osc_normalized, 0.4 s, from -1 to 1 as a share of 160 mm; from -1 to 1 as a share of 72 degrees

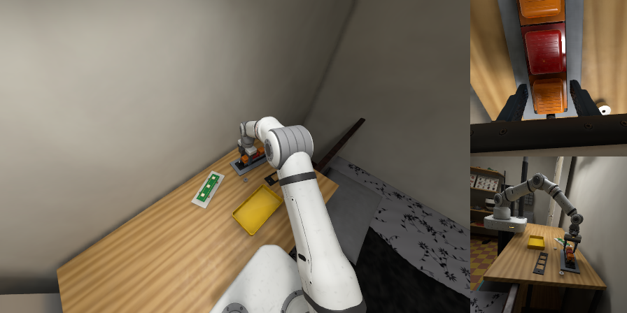R 429 564 930, 0 -1 -100, -21 -98 1, 59. Base. Head 45 50. Camera -22 204 1633, 46 45 -77, 71 -71 0

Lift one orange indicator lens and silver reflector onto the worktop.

[0.000, 0.000, 0.000, 0.000, 0.000, -0.003, 0.27, 0.000, 0.000, 0.000, 0.000, 0.000]
